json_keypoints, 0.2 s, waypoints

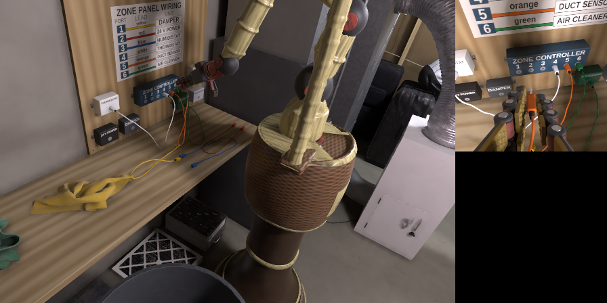R 540 70 1205, 80 -13 -59, -16 -99 0, 13. Base. Camera -228 1006 1738, 39 -72 -58, -83 -55 12
{"arm": {"points": [443.6, 85.7, 1275.6, 542.2, 86.5, 1205.2, 537.1, 54.2, 1205.3]}, "base": [0.0, 0.0, 0.000]}

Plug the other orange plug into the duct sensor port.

{"arm": {"points": [450.0, 43.6, 1303.3, 547.8, 39.4, 1233.2, 544.9, 19.6, 1233.2]}, "base": [-0.1, 0.0, 0.000]}
